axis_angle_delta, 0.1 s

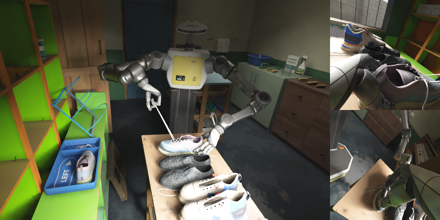R 549 -196 412, 20 -2 -98, -29 95 -8, 0, tips 17 40 135, 22 48 122, 7 47 80, -11 43 72. L 646 66 242, 3 -77 -63, -100 -4 0, 66, tips 12 -7 134, 27 -89 135, 8 -90 135, -11 -92 131. Base. Camera 1520 -60 869, -90 -6 -43, -9 100 5

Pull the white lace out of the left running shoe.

right position: -2.2 1.1 1.1; rotation: 0.56 0.18 0.81 7.2; thumb: 0.1 0.6 -0.2; index: -0.1 -0.9 -0.6; middle: 0.0 0.0 0.0; ring: 0.0 0.0 0.0
left position: 0.1 0.3 -0.9; rotation: 0.35 0.00 0.94 1.1; gripper: 5.1; thumb: 0.5 -5.0 -1.2; index: -0.4 3.0 -0.6; middle: -0.2 1.8 -0.4; ring: -0.1 0.7 0.0
base: 0.0 0.0 0.0
